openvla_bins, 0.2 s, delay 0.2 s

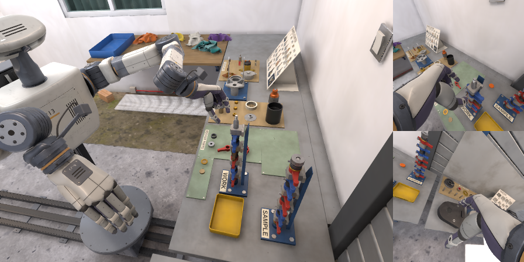R -184 158 491, 9 74 67, 87 27 -41, 96, tips 15 -12 123, 21 106 124, 4 106 125, -13 107 122, -28 104 102. L 87 -55 761, 47 81 34, -59 58 -56, 30, tips 15 -16 124, 15 -78 125, 6 -44 74, -10 -40 66, -21 -39 59. Camera 833, -9 -74 -67

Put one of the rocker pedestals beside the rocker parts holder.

128 128 128 128 128 128 255 128 128 128 128 128 128 128 128 128 128 128 128 128 128 128 137 138 131 128 124 124 81 128 128 128 128 128 128 128 128 128 128 128 128 128 128 128
